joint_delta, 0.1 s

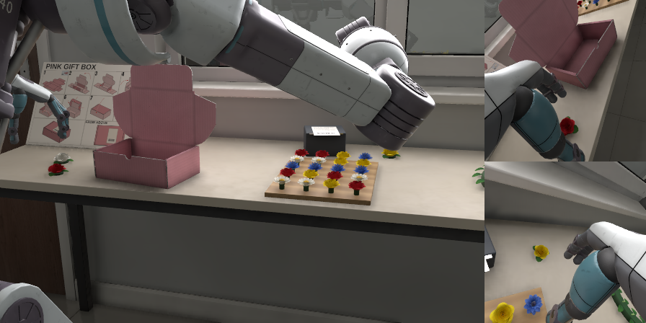R joints 73 47 -33 84 27 -84 55, 863 -503 891, 0 0 -100, 77 -64 0, 99, tips 21 -2 153, 30 118 155, 5 118 154. L joints 21 51 11 128 70 -79 -18, 533 348 879, 0 0 -100, -72 70 0, 99, tips 21 2 153, 30 -118 155, 6 -118 154. Torso joints 433. Base. Camera -657 -576 1199, 92 28 -28, 29 -96 -2

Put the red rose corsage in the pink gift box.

R498504502509501496503499t500501500i500499500m500499500 L493500508504502500499499t500499500i500500500 B532490500
